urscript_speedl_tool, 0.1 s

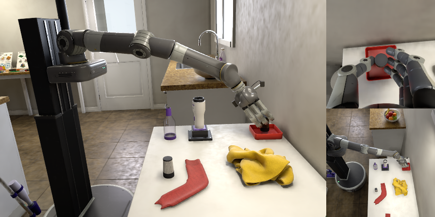R 437 418 1112, 60 79 -13, -22 0 -98, 31, tips 0 -27 176, 30 22 178, 0 27 179, -30 22 178. Camera 496, -2 29 96, 100 7 0

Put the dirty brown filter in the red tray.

speedl(in_tool([-0.027, 0.001, 0.039, 0.00, 0.00, 0.00]), a=5)
rq_move(229)
set_thumb([0.000, 0.000, 0.000])
set_index([0.000, 0.000, 0.000])
set_middle([0.000, 0.000, 0.000])
set_ring([0.000, 0.000, 0.000])
